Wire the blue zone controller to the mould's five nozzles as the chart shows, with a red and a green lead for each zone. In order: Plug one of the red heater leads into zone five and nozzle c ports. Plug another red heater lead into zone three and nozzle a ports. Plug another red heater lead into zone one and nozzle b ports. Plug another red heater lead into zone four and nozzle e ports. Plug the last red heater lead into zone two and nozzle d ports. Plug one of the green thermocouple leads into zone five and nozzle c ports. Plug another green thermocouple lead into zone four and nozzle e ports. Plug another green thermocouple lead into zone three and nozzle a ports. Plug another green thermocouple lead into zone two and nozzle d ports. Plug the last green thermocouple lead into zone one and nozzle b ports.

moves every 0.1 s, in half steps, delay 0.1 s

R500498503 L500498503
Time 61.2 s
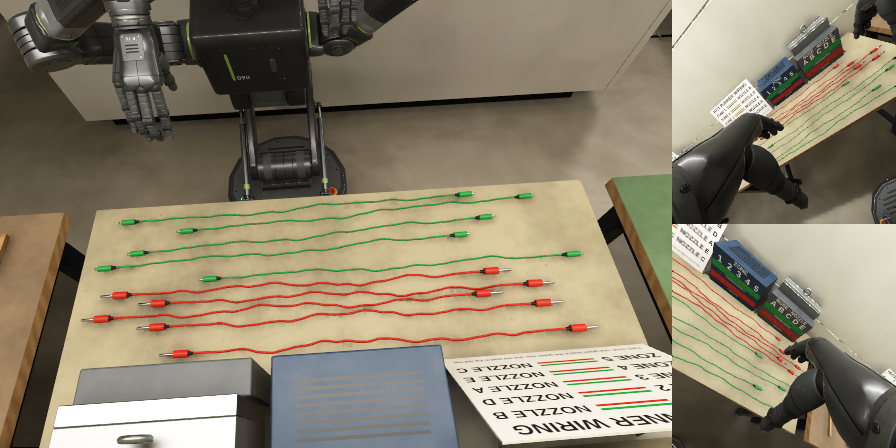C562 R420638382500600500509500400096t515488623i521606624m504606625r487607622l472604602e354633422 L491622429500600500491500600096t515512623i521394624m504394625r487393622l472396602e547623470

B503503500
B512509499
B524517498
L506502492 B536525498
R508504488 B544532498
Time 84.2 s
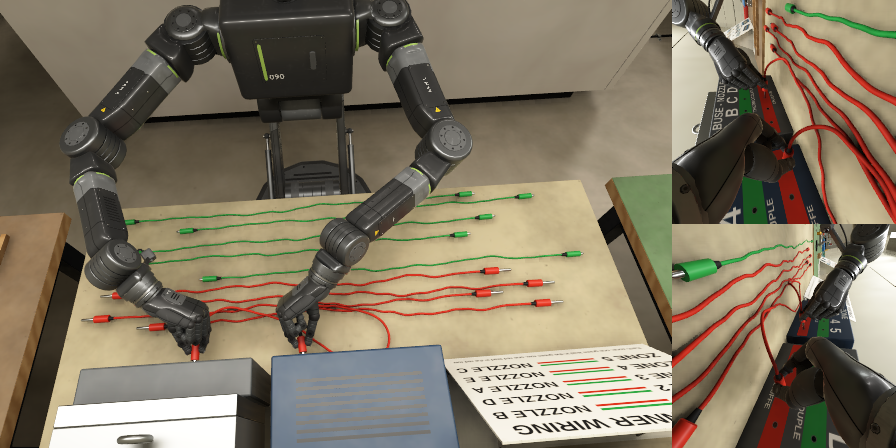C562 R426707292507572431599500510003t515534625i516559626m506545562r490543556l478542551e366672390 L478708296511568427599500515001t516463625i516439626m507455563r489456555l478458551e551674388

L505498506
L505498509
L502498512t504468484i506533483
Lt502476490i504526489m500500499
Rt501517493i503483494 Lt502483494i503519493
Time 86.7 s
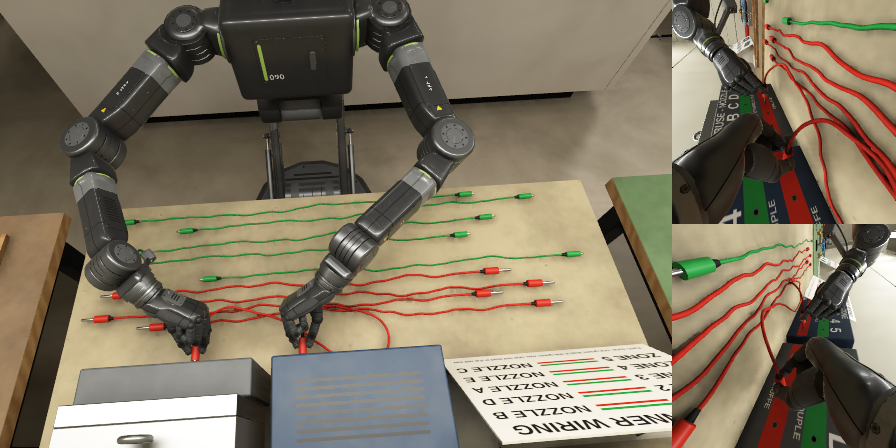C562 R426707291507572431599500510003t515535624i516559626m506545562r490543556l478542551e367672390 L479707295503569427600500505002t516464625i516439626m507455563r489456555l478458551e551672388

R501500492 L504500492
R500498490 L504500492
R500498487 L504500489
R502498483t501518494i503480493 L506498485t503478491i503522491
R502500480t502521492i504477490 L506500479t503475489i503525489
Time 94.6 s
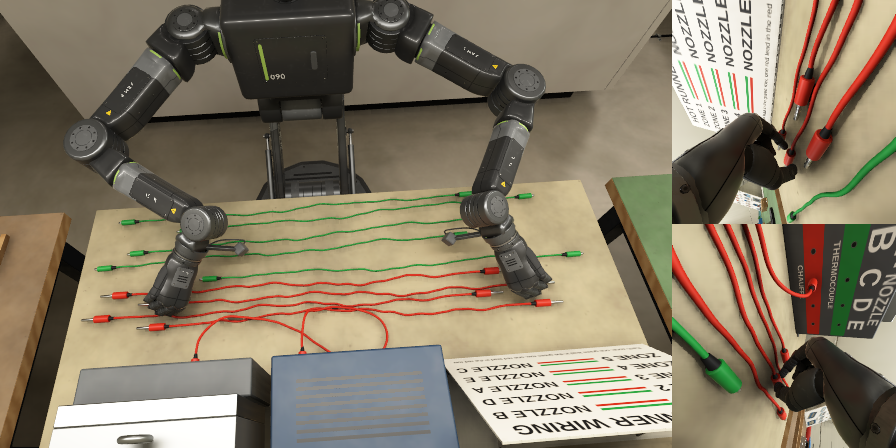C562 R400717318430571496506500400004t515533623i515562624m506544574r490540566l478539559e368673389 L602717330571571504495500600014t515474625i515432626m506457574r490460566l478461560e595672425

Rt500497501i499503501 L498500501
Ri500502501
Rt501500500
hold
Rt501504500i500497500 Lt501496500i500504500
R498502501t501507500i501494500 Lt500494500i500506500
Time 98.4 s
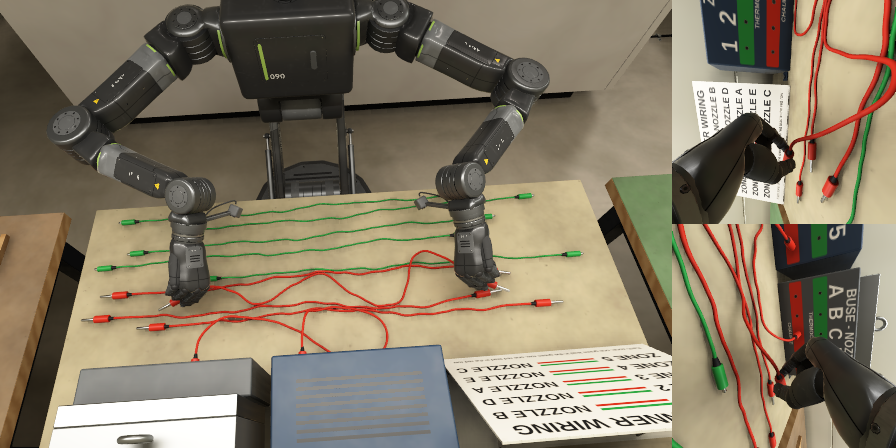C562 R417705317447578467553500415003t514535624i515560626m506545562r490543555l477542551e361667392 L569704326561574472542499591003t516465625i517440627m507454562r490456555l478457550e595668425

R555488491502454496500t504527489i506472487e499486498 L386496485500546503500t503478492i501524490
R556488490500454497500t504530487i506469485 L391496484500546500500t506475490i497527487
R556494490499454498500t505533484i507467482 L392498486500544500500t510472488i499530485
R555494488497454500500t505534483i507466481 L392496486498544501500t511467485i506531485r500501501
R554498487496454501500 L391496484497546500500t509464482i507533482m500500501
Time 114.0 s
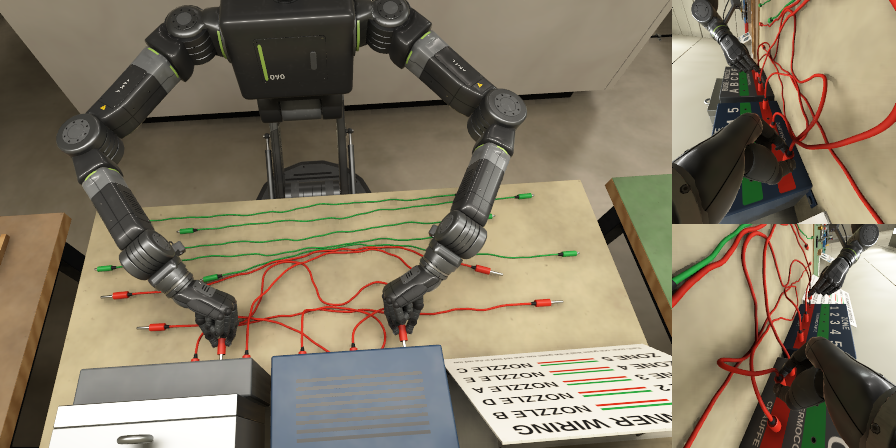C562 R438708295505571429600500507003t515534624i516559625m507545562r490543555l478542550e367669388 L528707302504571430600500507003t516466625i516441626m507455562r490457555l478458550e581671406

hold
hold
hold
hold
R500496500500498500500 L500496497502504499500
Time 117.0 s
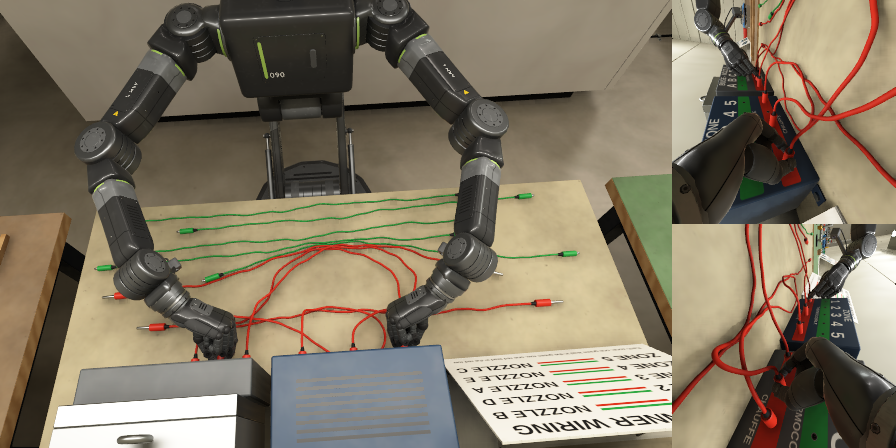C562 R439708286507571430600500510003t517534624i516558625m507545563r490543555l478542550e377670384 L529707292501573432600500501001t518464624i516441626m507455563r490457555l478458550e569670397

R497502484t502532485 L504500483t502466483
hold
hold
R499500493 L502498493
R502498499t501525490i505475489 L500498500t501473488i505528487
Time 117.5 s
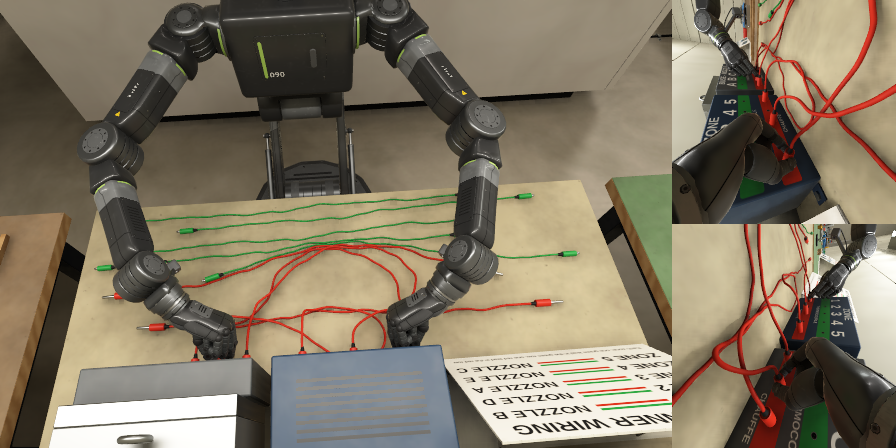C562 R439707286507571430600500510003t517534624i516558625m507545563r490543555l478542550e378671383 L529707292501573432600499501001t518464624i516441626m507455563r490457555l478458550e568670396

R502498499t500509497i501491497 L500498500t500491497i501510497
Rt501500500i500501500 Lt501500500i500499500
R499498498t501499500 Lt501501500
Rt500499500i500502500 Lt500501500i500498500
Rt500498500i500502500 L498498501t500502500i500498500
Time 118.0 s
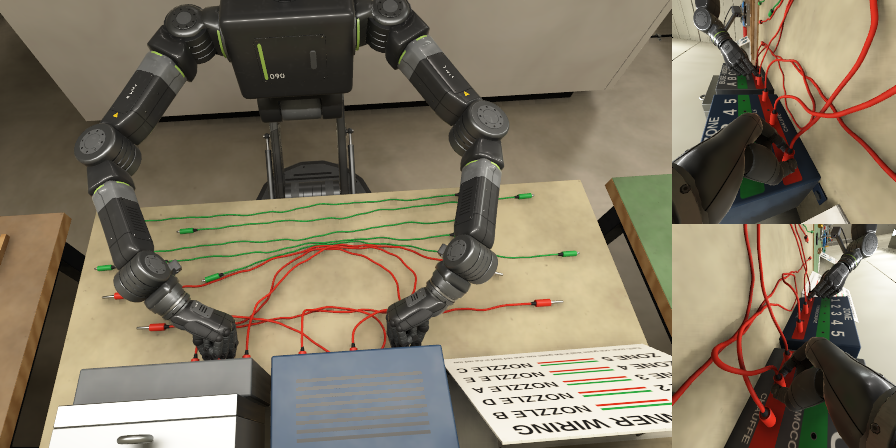C562 R439707286506571430600500509006t518532624i516560625m507545563r490543555l478542550e377670383 L529707291501573432600499501005t518467625i516438626m507455563r490457555l478458550e569670397

Rt499496500i499505500m500500502r500499501l500499501 Lt499505499i499495499m500500502r500501501l500501501
Rt498495500i499505500m500501504r500499502 Lt498507499i499494499m500499504r500501502l501503503
Rt498497500m500499505r500498506l501498505 Li499496499m500500505r500501505l500501504
Rm499498507r500499504l501499504 Lt498502501i500499500m500502508r500501504l501501503
Rr500498507l501499506 L500496503m500502506r500501506l501500506
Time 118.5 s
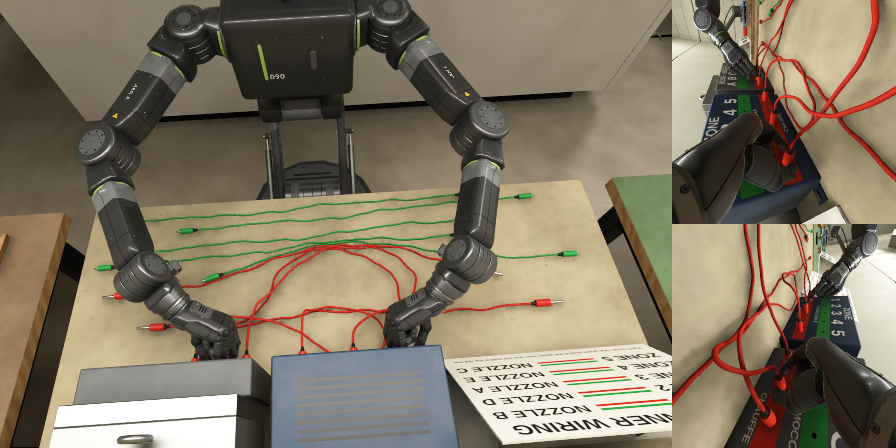C562 R439707286506571430600500509013t516527624i515566625m507545567r490541559l478540554e376670383 L528707292501573432600499501015t516474624i515432625m507455567r490458559l478460554e570670397

R501492507m499501503r500499505 L499492508m500500502r500501505l501501504
R500486516500502500500m500500502r500499504l500499504 L500486516500498500500t499499500i500501500m500500502r500501505l500500504
R497478528500508500500m500500502r500500502e471478511 L503478529498492501500r500500502l500500502
R494474536500514500500t499499500i500501500m500500503 L506472542497486500500t500501500i499500500m499500502r500500501
R489470543499524498500m500500502 L518470553494476499500m499500502
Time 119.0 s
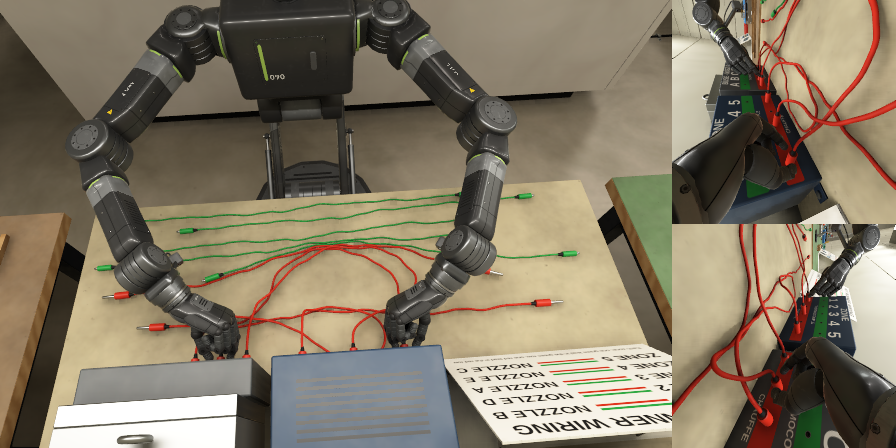C562 R438705289504571429600500505013t516527624i515566625m506543572r490540566l478539559e373668385 L529704295504573432600500505013t515473625i515433626m507457573r490460565l478461559e573669400

R486472546499532498500l501500500 L532470557493468501500e564464556
R483478542499540498500e464478522 L549478556493460501500m500500501e560464560
R480482535499544498500e477500516 L561482546492454499500
R472484526497550497500 L571490535492448499500
R465484521497552497500 L580494525493446501500
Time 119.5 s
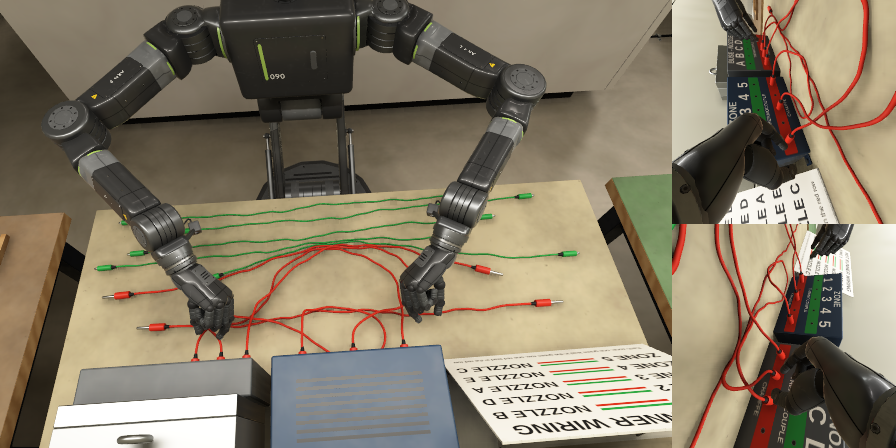C562 R433699299482570431596499474015t515526624i515568625m506543574r490540566l479539560e363662391 L541699308527568432593500537014t515474625i515433626m506457574r490460566l478461560e589662414

R463484518499552498500 L585498518496446501500
R462484513500552497500 L588498515497446500500
R461486509503554497500 L588498513500446500500
R457488507503554497500 L590498511501446502500
R458488506503552497500 L589500510504448505500
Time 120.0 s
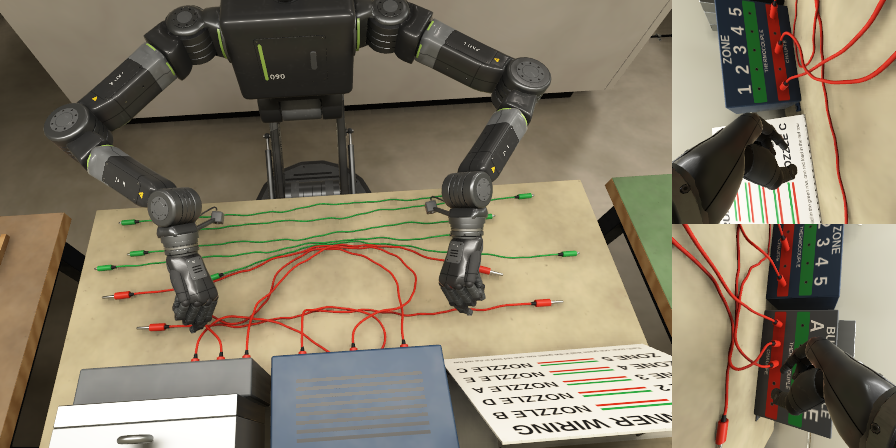C562 R422696303454571446574497433015t515526624i515568625m506543574r490540566l479539560e363664391 L565699313556567450565502576014t515474625i515433626m506457574r490460566l478461560e594664421

R457490504505550496500 L589500510505448506500
R457492504506550495500 L589502510506448508500e495494491
R456496503506550495500 L587504508505448509500
R456502503505550493500e523490484 L584510508505450512500
R460506502504548492500e523496486 L577516509503452513500
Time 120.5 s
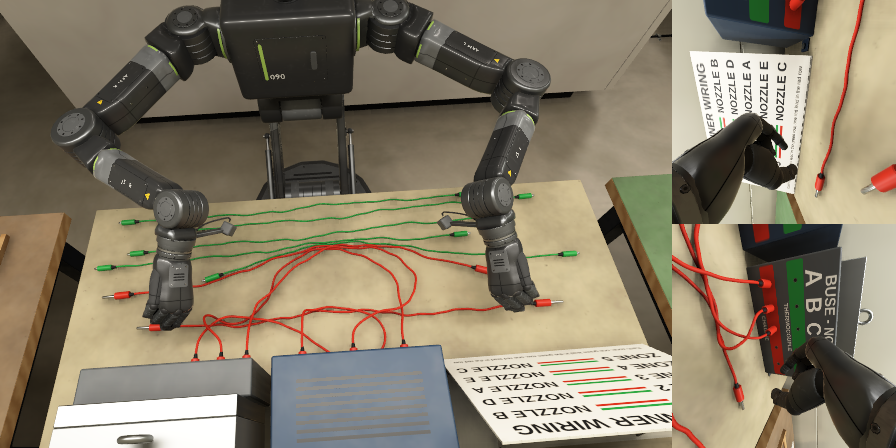C562 R410695305439575474537498407015t515526624i515568625m506543574r490540566l479539560e367664387 L588700316566573482524501597014t515474625i515433626m506457574r490460566l478461560e593664420

R468510503505540493500e521502488 L562518509502458512500
R477514504503532495500 L544520506502466509500
R484516503503522497500 L524520504502476506500
R491512502502514499500 L511512501501486502500
L503504503
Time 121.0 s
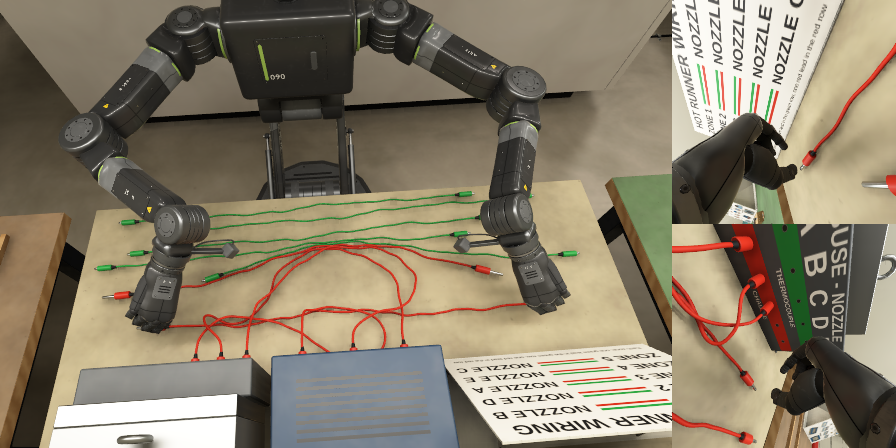C562 R404699305438579495509500400015t515526624i515568625m506543574r490540566l479539560e372664385 L601706318561579504494500600014t515474625i515433626m506457574r490460566l478461560e591665417

L500500503499498498500
R498498501
hold
L498496501
hold
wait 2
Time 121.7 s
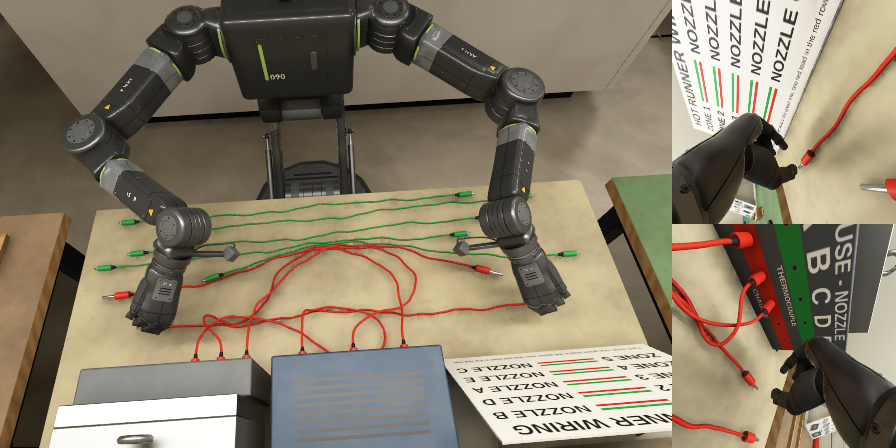C562 R404699305438579496507500400015t515526624i515568625m506543574r490540566l479539560e373664384 L601707318562579505492500600014t515474625i515433626m506457574r490460566l478461560e590666416

hold
R497498503 L497496503
hold
hold
L498496501
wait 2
R496508501498502501500 L498502501500500497500
R496522501498502504500 L500508503501500494500
R496540501499502508500 L504520505501502492500
R494552499500502513500 L505526503501502489500
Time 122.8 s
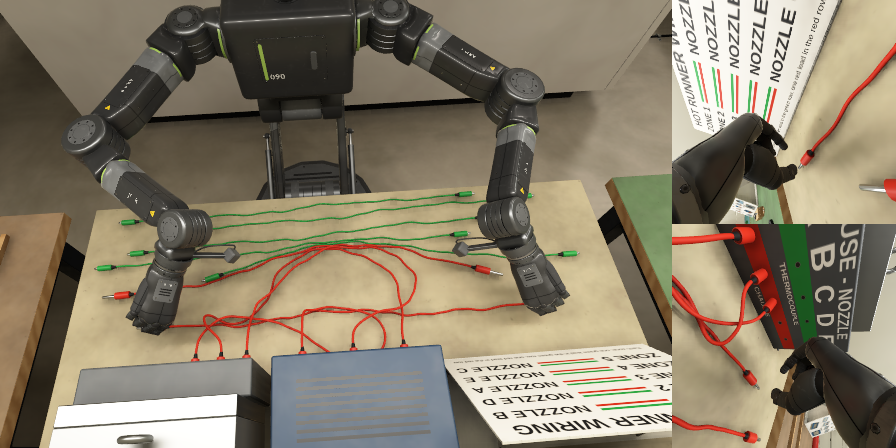C562 R403701305437578496506500400015t515526624i515568625m506543574r490540566l479539560e373666384 L601707318563577505492500600014t515474625i515433626m506457574r490460566l478461560e590666416

R494560499500502513500 L507534505503502487500
R494560499499502511500 L505534503501502489500
R496546501498502507500 L503530503501502492500
R497532503498500504500 L500524503
R498518504e504504499 L498514501
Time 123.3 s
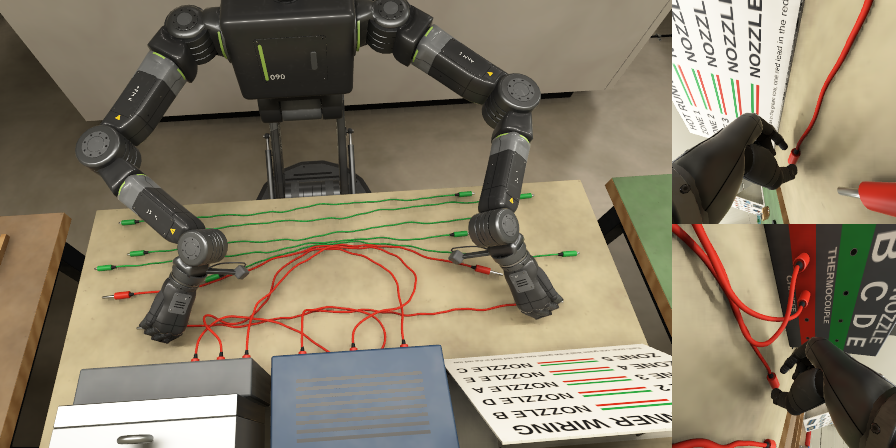C562 R402715305430571497504500400015t515526624i515568625m506543574r490540566l479539560e376672384 L603716318570571505494499600014t515474625i515433626m506457574r490460566l478461560e589670416

R498510501 L500506503
hold
hold
hold
R498502501t501502500i500497500 L498502501t500496500i500504500
Rt501504500i501495500 L498504501t501494500i501506500
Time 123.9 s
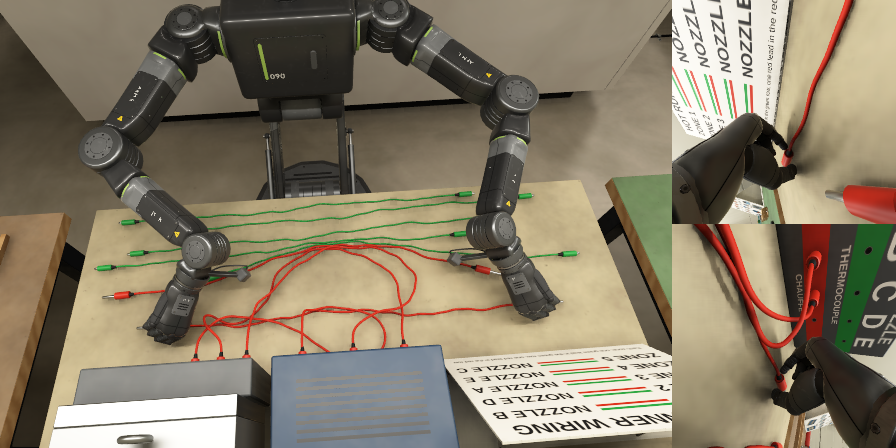C562 R402718305429571497505500400015t514526624i515567625m506543574r490540566l479539560e377673384 L603718319570571505494499600014t515473625i515433626m506457574r490460566l478461560e589671416

Li501507500
Rt501504500i501494500 Lt501494499i501508499
Rt501504500i501493499 Lt500494499i501509499
Ri501492499 Li501510499
Rt500504500i501492499 Lt500496500
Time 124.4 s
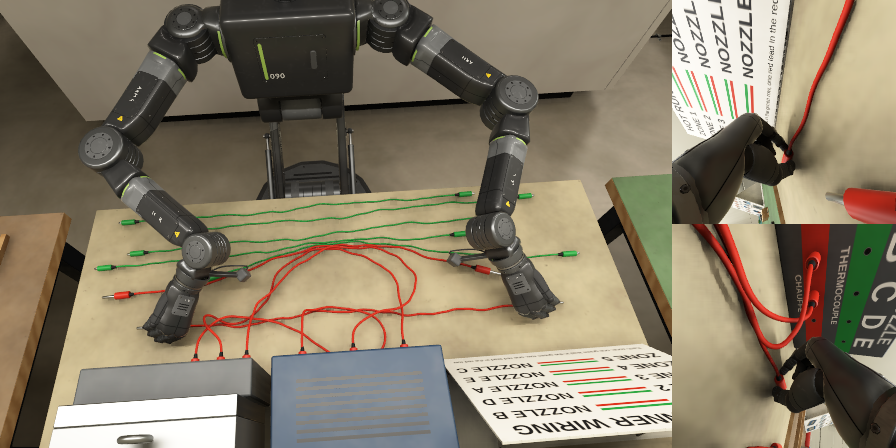C562 R402718305429571496505499400009t514530624i515565626m506543574r490540566l479539560e377673384 L603718318571571504494500600005t515466624i515436626m506457574r490460566l478461560e589671415

Rt501504500 Lt501495498i502511496
Rt500504500i501493499 Lt502482493i504524490m500500497r500500498l501500498
Rt501505499i501492498 Lt504470486i507534483r500500497
Rt502517494i504479492m500500498r500501498l500500498 Lt504467484i507535482m500500497l501500497
Rt504529487i507468484m500500497r500500497 Lm500500497r500500497
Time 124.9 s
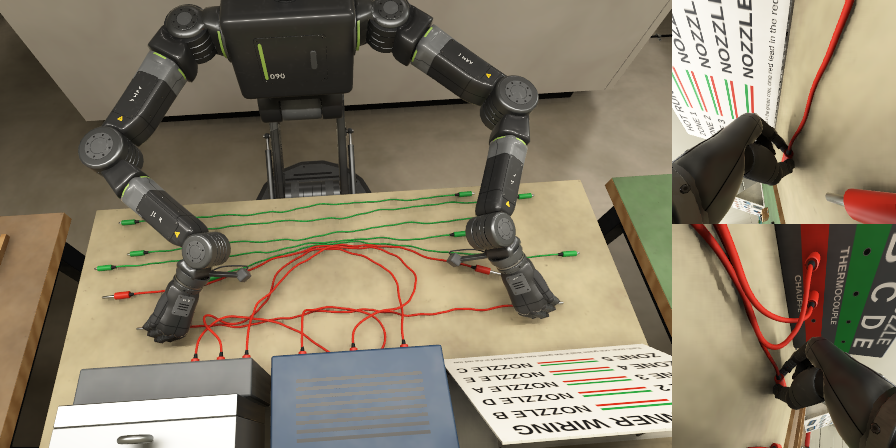C562 R402718305429571496505499400004t515533625i515561626m506543574r490540566l479539560e377673384 L603718318571571504494500600001t515464624i515440626m506456572r490460564l479461558e589671415

Rt504532484i507465481m500500497l501500497 Li507535481m500500497r500500497l501500497
R499500506i507464481m500500497r500500497 L499502506m500500497
R499494508i507465481m500500497r500500497l501501497 L498494507m500500497r500500497l500500498
R500484510502496499500t504531485m500500497 L490482510501506502500t505469484m500500497l500500498
R500472510500488497500t504528487i506467483m500500497r500500497l500500498 L476468515500512503500
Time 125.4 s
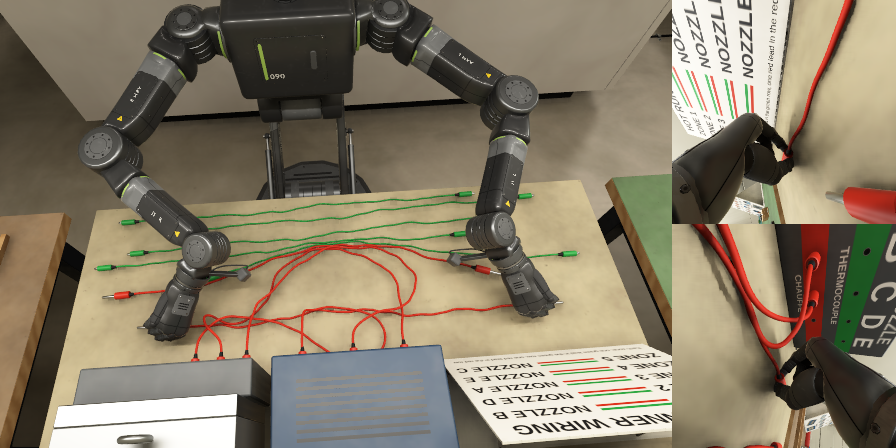C562 R402718305429571496505500400001t515536623i516560626m506544570r490540562l479539556e377673384 L603718318571571504494500600001t515464624i516440626m506456568r490460560l479461555e589671416

R500464513501480494500t502520492i504474489m500500497l500500498 L456454519499518506500t504475489i505529487m500500497r500499497l500499498
R497466518502474493500t502513495i503482493m500500497r500501497l500500498 L435450522501526507500t503483494i503521492m500500497l500499498
R495470519502468490500m500500497r500501497l500501498 L417452522502532509500t502486495i502518493e518476522
R494476518502462490500t502515495m500500497l500501498 L402460516502536509500t503482494i504522492m500499498r500499499l500499499e513478515
R492478515502460490500m500501498r500501498 L391472510503540510500t503478491i505525490r500498499
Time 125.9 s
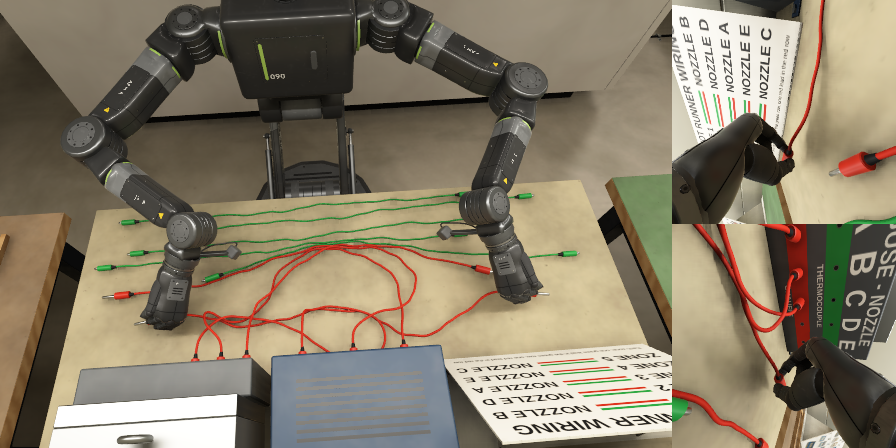C562 R403711308435574484523500403002t515534624i517559626m506544565r490541558l479540552e367669389 L591708322567574492513500599002t515464624i515440626m506456564r490459557l478460552e594667422

R492478512504460492500t503517495i502481493l500501499 L388482502503540510500t503475489i505527488l500499499
R491478508504458492500t502516495i501483494m500501499r500502499 L385486496502540509500t504471487i506530486
R491480505503458495500t503516495 L386488494502540506500t504473488i506528487
R492482499502458496500t503519493i502480492e464482535 L384486492501542504500t502481493i503521492m500500499r499499499l500499500
R492486494502460496500t503523491i504476490e473482527 L386486491501540504500t502485495i503517494
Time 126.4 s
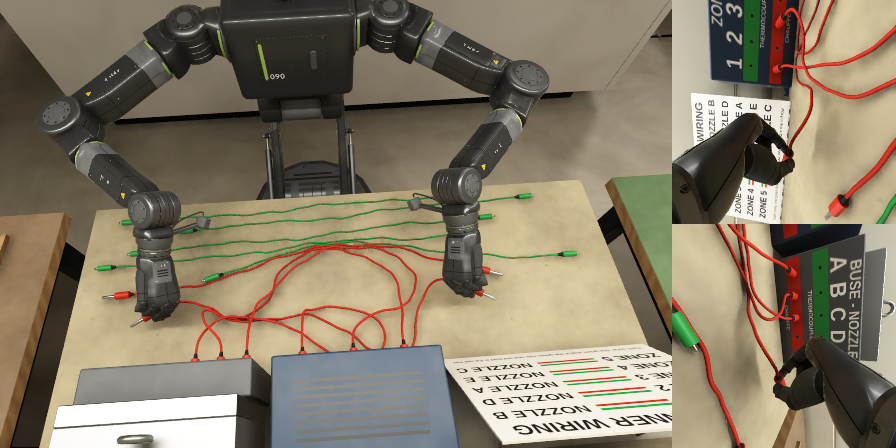C562 R401706310449579465557500418003t515534624i516559626m506545563r490543556l478541551e354666399 L561704322555579472547499588002t515464624i515440626m506455563r490457556l478458550e593665420

R491490489500460497500t503526489i505473487e478488523 L387486489500540503500
R491496486500458500500t504529487i505470485e484490516 L387488489500540500500
R492498484498458501500t505532485i504467482 L389488491499540498500t503480493i504520492m500500501e468494459
R494500484498458501500t506533484i505466481 L386490491497540500500t503477491i504524490r500500501e461496457
R494500484496458501500 L387494489496540498500t503474489i504527488e460498458
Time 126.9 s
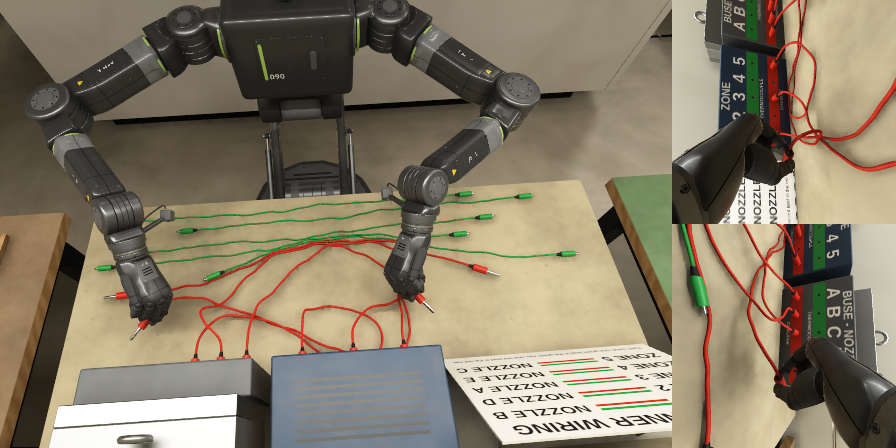C562 R400704306466579450583500444002t515535624i516558626m506545562r490543556l478541551e349662404 L532701318541579455575499566003t515465624i516440626m506455562r490457555l478458550e586665410

R496502483494458502500 L389498488496542498500t504471487i503530485
R496506483491458502500 L394504482493542498500t506468485i503533483l501501500
R497504481488458502500t505530486i506469484 L400510471490542498500t508467484i505534482
R497506481488460502500t504525490i504474488 L416520461490540498500t509467483
R499506480490460503500t503518494i503481492r499501499l500501499 L431524451489538499500t510467483
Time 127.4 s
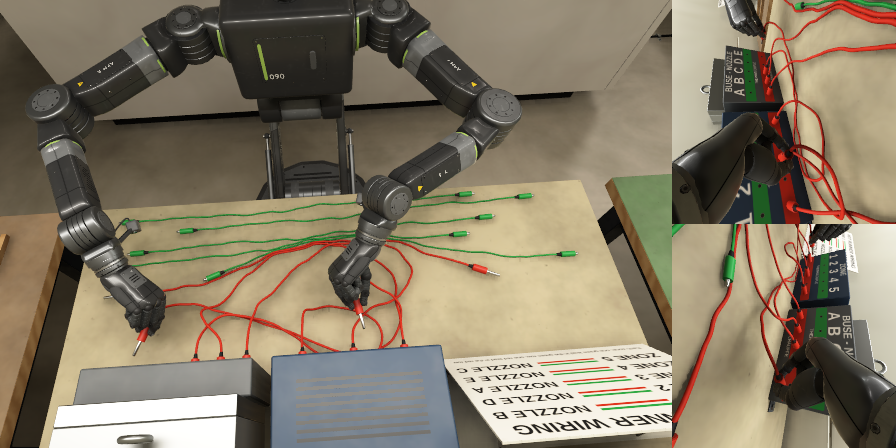C562 R400705300486575436597499477002t515535624i516559626m507545562r490543556l478541551e349664404 L503701312523576439594500535001t512464624i516441626m506455563r490457556l478458551e574666399

R501506479491466502500t503515495i503483494l500501500 L452522451490532500500
R501504479493472501500 L471518459493524501500
R502502483496482501500t502516495 L487510469494518499500
R504500489498488501500 L497506481497512500500
R503500495 L502500493e491498495
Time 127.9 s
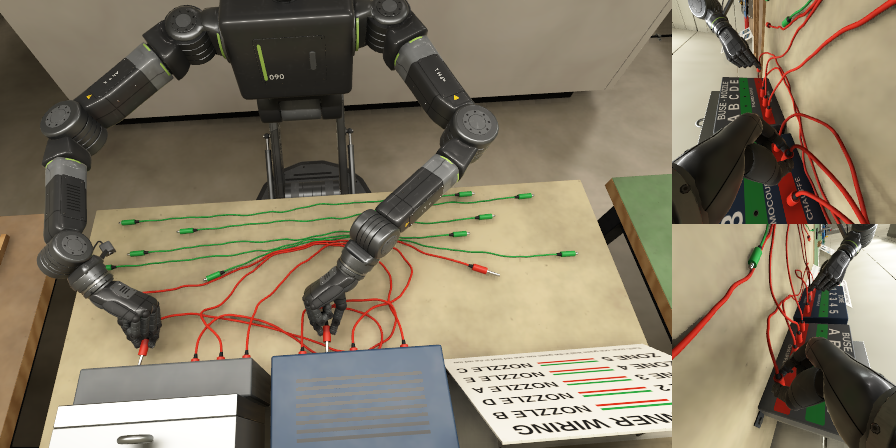C562 R400707294503571429600499504003t517534624i517559626m506545562r490544555l478542551e355670399 L490707300507571430600500509001t514464624i516440626m506455563r490457556l478458551e563668392

L502498499e496496498
Lt507474489i505527488m500500499r500500499
Lt506482493i503519492l500499499
Lt505484494i503516494l500499500
R501496502 Lt503484494
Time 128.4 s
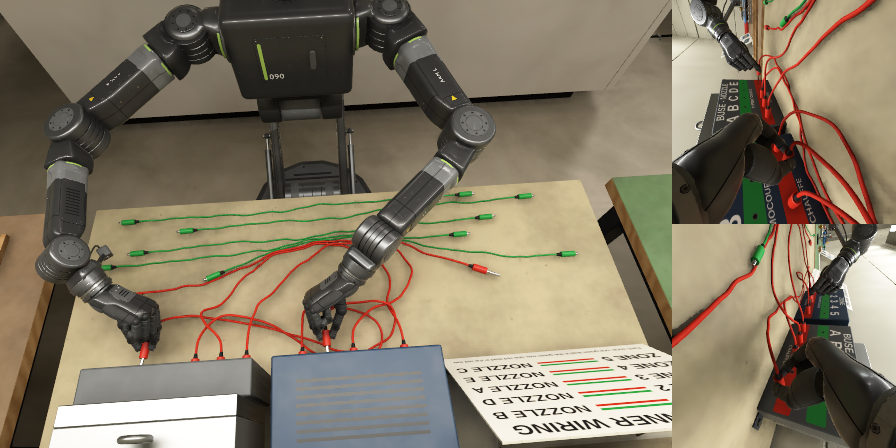C562 R400708293505571430600500506003t517534624i517559626m506545562r490544555l478542551e356671398 L490707299505571430600500507002t517465624i516440626m507455562r490457556l478458550e562668392

Lt501484494
hold
hold
hold
Rt500515495i502482493r500500501
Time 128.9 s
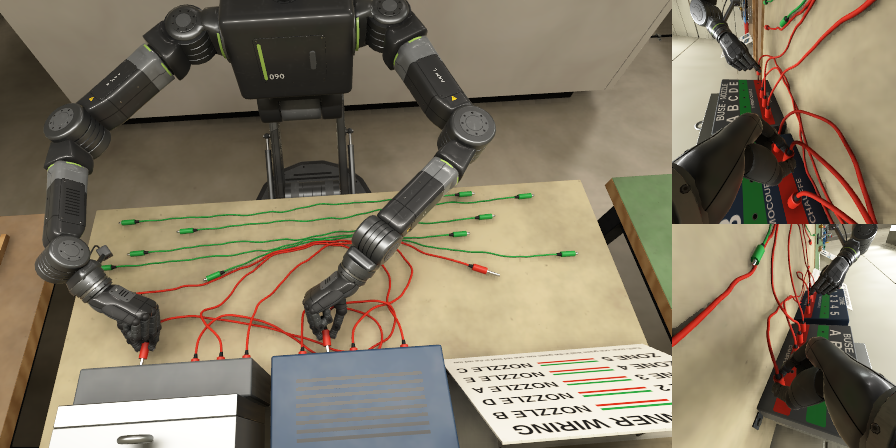C562 R400708293505571430600500506003t517534624i517559626m506545562r490544555l478542551e356670398 L490707299505571430600500507003t517465624i516440626m507455562r490457555l478458550e562668392

R504496502 L504498502
hold
R504496502
L503498503
hold
hold
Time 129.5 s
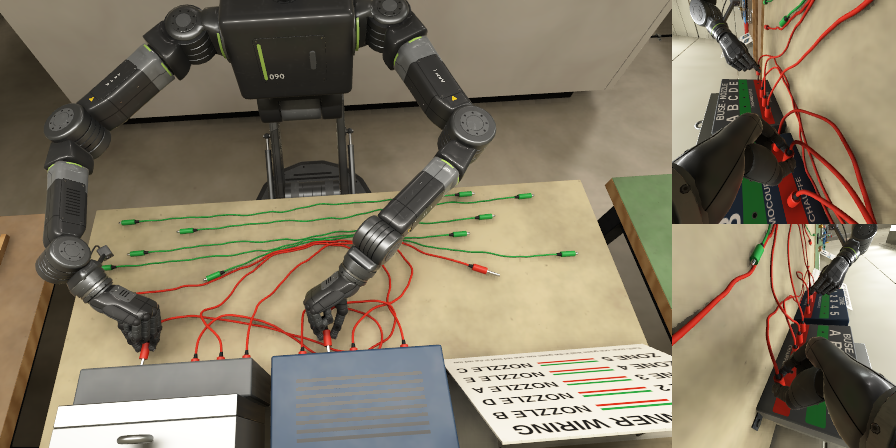C562 R400707293505571430600500506003t517534624i517559626m506545562r490543556l478543551e356670398 L490707299505571430600500507003t517465624i516440626m507455562r490457555l478458550e562668392

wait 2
R503496500500498500500 L501498502500502500500
R502496499497494500500 L503496500500504500500
R502494496497492500500 L506496498501506502500
R502494493498492501500 L506496495501506502500
R504494492 L503496495500504500500
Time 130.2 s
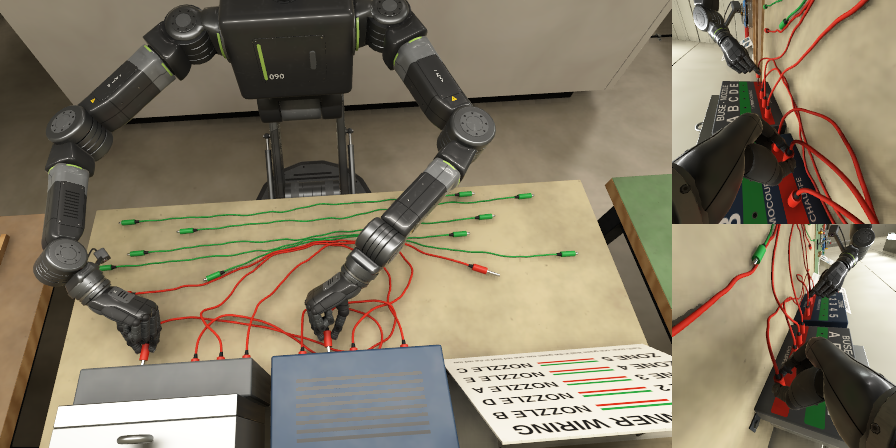C562 R400707292508570429599500510003t517534624i517559626m506545562r490543556l478543551e358671397 L491707298503571430600500504003t517465624i516440626m507455562r490457555l478458550e562669392

R502496493 L503498495
R502498496 L505498496
L503498497
hold
R501496502
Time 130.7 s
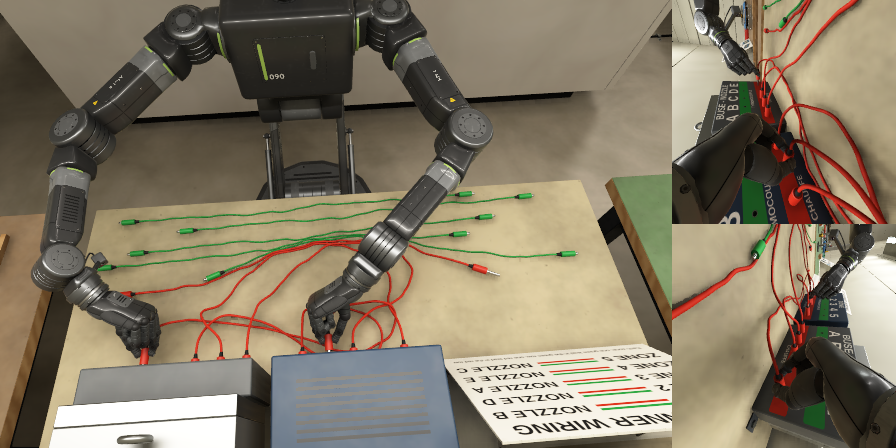C562 R401707290508570429599500512003t516534624i517559626m506545562r490543556l478543551e360671395 L491707297502571430600500503003t517465624i516440626m507455562r490457555l478458550e561669391

hold
hold
hold
Lt501484495m500500501l501501500
hold
R503496500 L500496500
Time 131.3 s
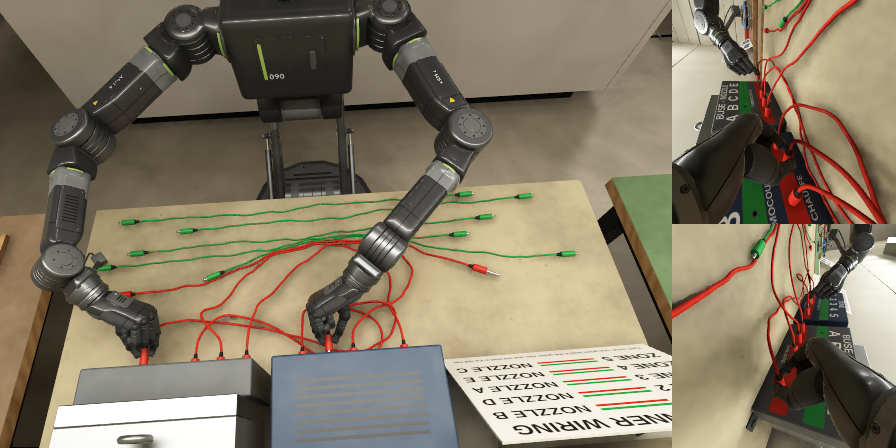C562 R401707290508570429599500511003t516534624i517559626m506545562r490543556l478543551e360671395 L491707297502571430600500503003t517465624i516440626m507455562r490457555l478458550e560669391

R503496497 L500498497
R502498493 L503498495
R501498492 L504500492
R501498492 L504498492
R499498493 L504500492
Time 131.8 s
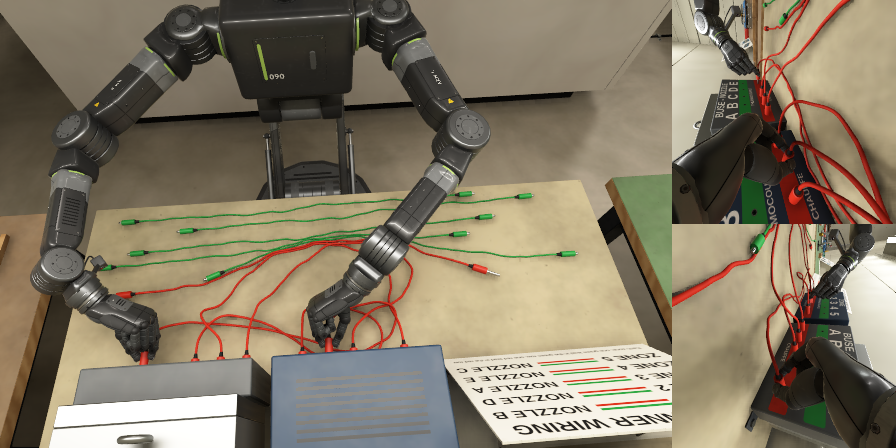C562 R401707288508570429599500512003t516534624i517559626m506545562r490543556l478543551e362671393 L491707295502571430600500503003t516465624i516440626m507455563r490457555l478458550e559669391

R501500489t500519493i502480491 L505500491
R502498483t501522491i503476489 L506500485t502480493i502520493
R501498479t502526489i505473487 L506500479t502477491i503523491
R501498479t502529487i506470485 L506500476t503474488i505527488
R501498476t502531486i506467483 L506500476t503472487i506530486
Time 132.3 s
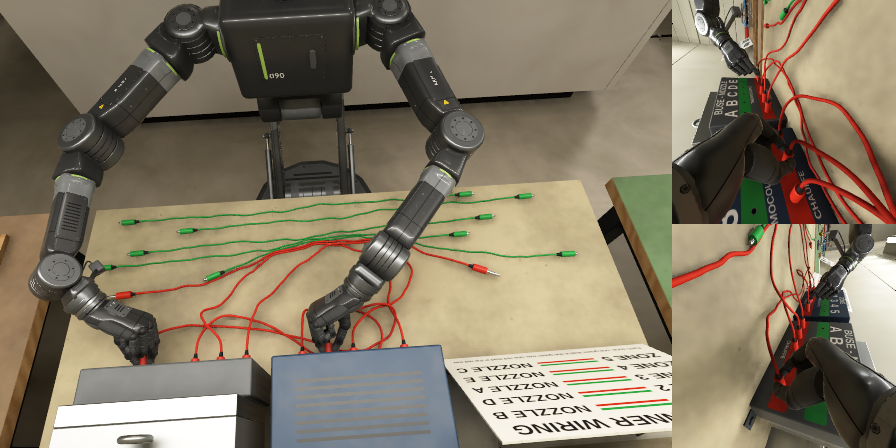C562 R401707286509570429599500512002t517535624i517559626m507545562r490543556l478543551e365671390 L491707292501572430600500502002t517464624i515440626m507455563r490457555l478458550e556670390

R501498473t502532484i506465481 L508500475t503469485i507533483
R501500473 L508500475t502468484i507535482
R501500479 L508500478
R500498484 Li507534482
L507500486
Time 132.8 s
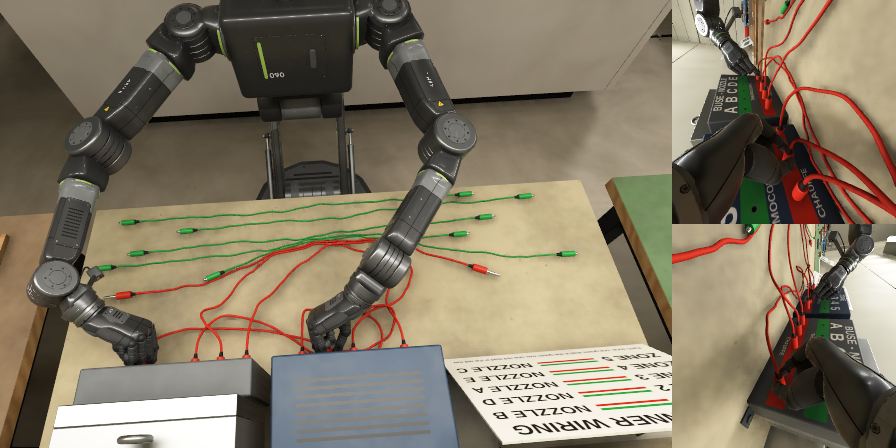C562 R401707283509571430599500512002t517536624i517559626m507545562r490543556l478543551e371670387 L491707289501572430600500502001t517464624i516440626m507455563r490457555l478458550e552671388

hold
hold
R501498494 L505500493
R503496503t501525490i504473488 L503498497t501475489i505527488
R503496503t500509497i501490497 L504498499t500491497i501510497
Rt501500500i500501500 L504496499t500501500i500499500
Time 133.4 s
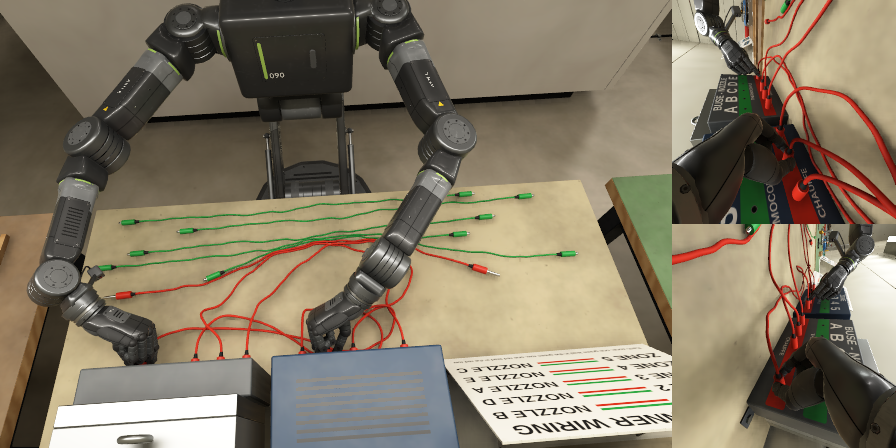C562 R401707283508570429599500512002t517535624i516559626m507545562r490543556l478543551e369670388 L491707289501572430600500502001t517464624i516440626m507455563r490457555l478458550e552671388

Rt500499500i500501500 Li500499500
Rt500499500i500502500 Lt500502500i500499500
Rt500498500i500502500 Lt500502500i500499500
Rt500495499i500506499m500500502r500499501l500499501 Lt500506500i500496499m500501502r500501501l500501501
Rt498494500i499505500r500500503l501498504 Lt499506500i500495499m500499504r500503503l500501503
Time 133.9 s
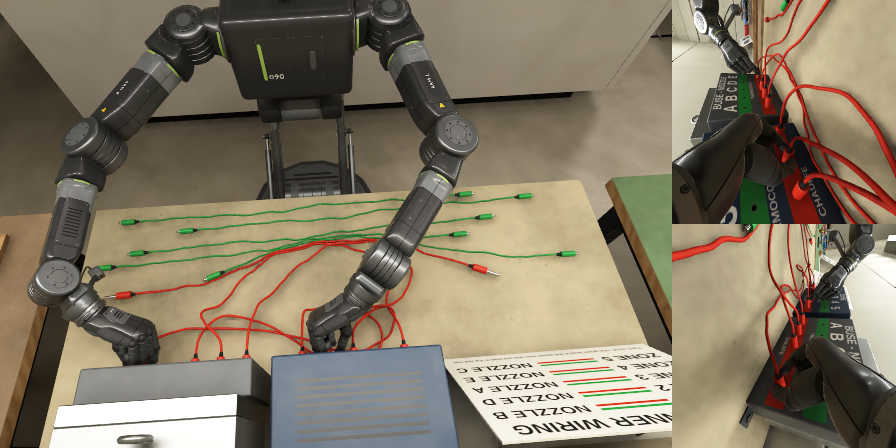C562 R401707283508570429599500511006t518532624i516562626m507545562r490543556l478543551e368670388 L492707288502571430600500503006t517466624i515437626m507455563r490457555l478458550e553670388

Rt498496500m500499507r500499504 Lt498505500m500500505r500501505l501502506
Ri499501500m500500506r500497505l501498505 Li499499500m500501503r500501504
R501496504r500498506l500500503 Li500501500m500503505r500501507
R500492510m500501503r500500503l500500503 L499494508m500502505r500501505l500500502
R501486517500502500500r500500502l500500502e479492512 L501486517500498500500r500500504l500500502
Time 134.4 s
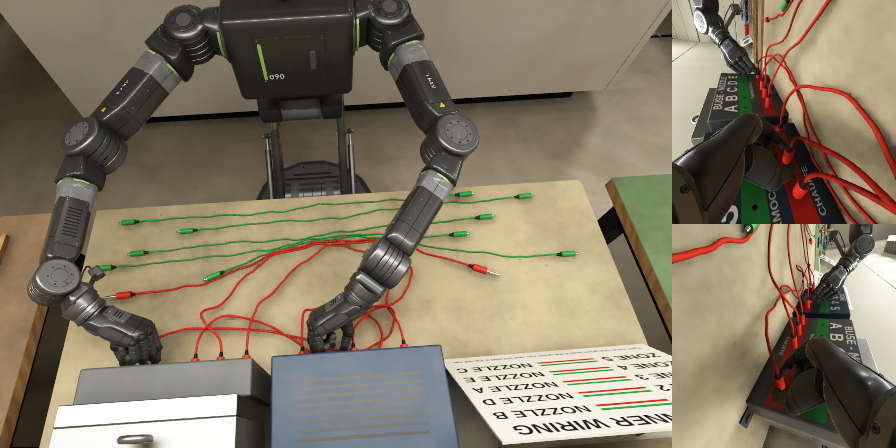C562 R401707283508570429599500512014t516527624i515567626m507545570r490540563l478540557e367670389 L492707289502571430600500503013t516472624i515432626m507457570r490460563l479461556e553670388

R499480527500508500500m500500502r500500502 L504478530500494500500e532478510
R498472538500514500500t499499501m500500502 L513472544500488500500t500501501m500499502r500500501l500500502
R496468545502522499500l501500501 L524468558498482501500
R494472549503532497500 L541470568497476503500
R490478547503540497500m500499501l501499501 L559476568497468503500
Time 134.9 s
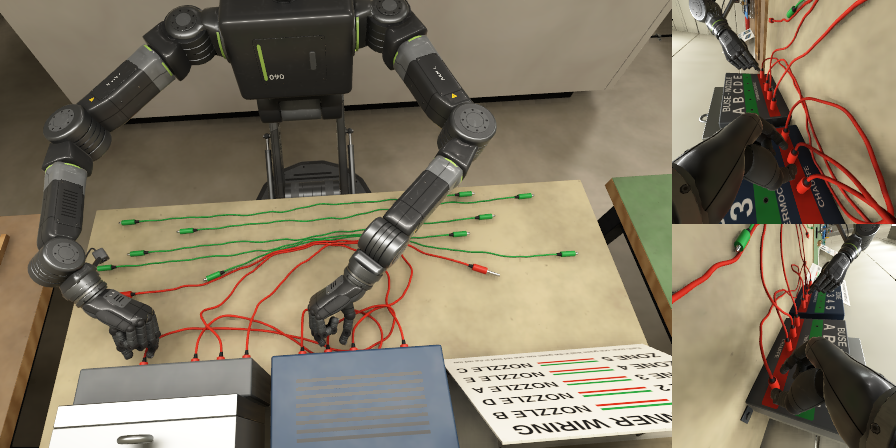C562 R400702290501570429600500502015t515526625i515567626m507545572r490541565l478540559e357667396 L494702297508571430599500511014t515473625i515433626m507457573r490460566l478461559e563665392

R489482546503546497500 L576482564498464501500
R486486543503548495500 L587492558498460501500
R485490541503548495500m500500501 L595496551500460503500
R481496539505550496500 L597500545501460502500
R479496538505550496500 L600500542503460500500
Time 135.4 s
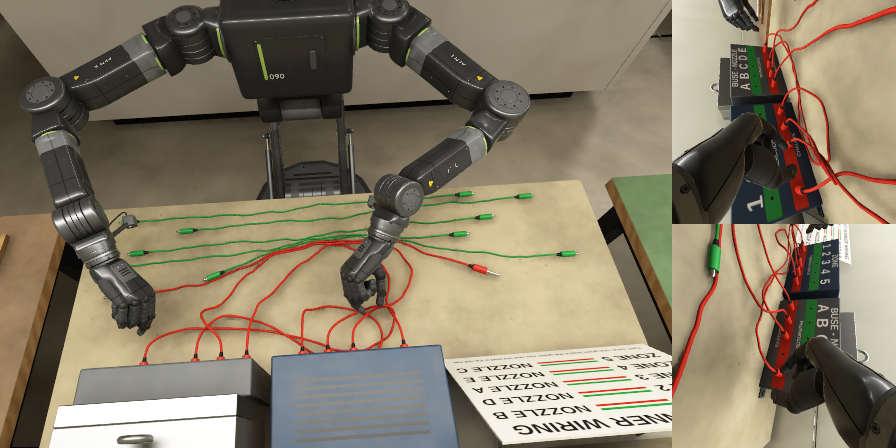C562 R395699301476573436593498463015t515526625i515567626m507544573r490541566l479539560e346660407 L514698313528570434591502541014t515474625i515433626m507457574r490460566l478461559e581664405

R478498536503552497500 L600502542503460500500
R478498536503550497500 L600500542504460502500e538496549
R475500536502550496500 L600502542505460503500e535494549
R475502536503550497500 L598500540505460503500e533490546
R475506536503552497500e505500491 L598504543505460503500
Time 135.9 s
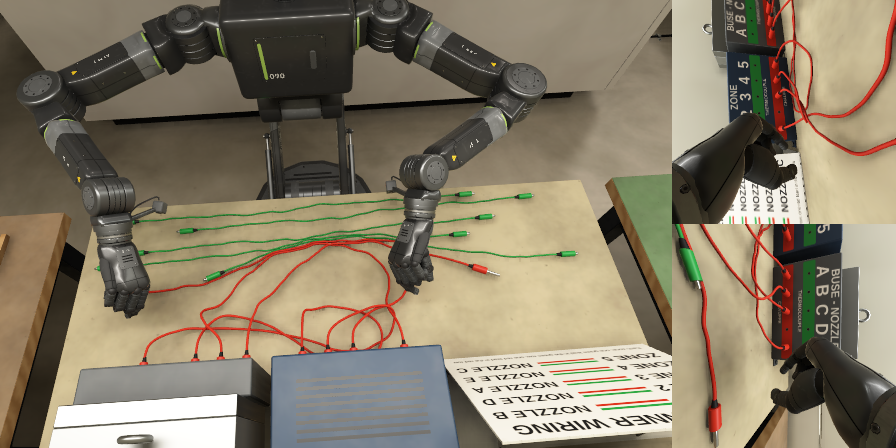C562 R389699311454575453568497427015t515526625i515567626m507544574r490541566l479539560e344661411 L540699324547572449571502570014t515474625i515433626m507457574r490460566l478461559e592664418

R477506532503552497500 L598506543505460506500
R476510530505550496500 L594512542506460508500
R480518529505546496500 L586518541506462508500
R484522524504540499500 L568522535505468506500
R488522517503534500500 L550522526504474505500
